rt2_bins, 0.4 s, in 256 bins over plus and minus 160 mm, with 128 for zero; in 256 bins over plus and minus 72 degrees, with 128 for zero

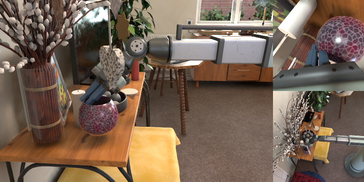R 932 197 119, 65 40 -65, -76 39 -53, 10. Camera 723 825 377, 9 -94 -34, -100 -9 -1

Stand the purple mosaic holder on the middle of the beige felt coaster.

0 89 77 139 128 128 115 254
